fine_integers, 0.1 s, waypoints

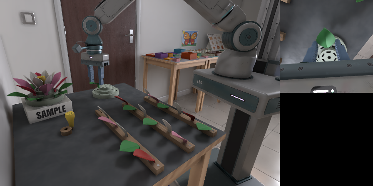R 628 -193 866, 2 2 -100, 69 -72 0, 40. Base. Camera 699 497 1080, -35 -86 -37, -93 36 2
62840,-19328,86556,-29012,-11663,-372,3960,0,0,0

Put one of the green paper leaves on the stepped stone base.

62842,-19535,85585,-29018,-11808,-380,3910,-9,0,-5
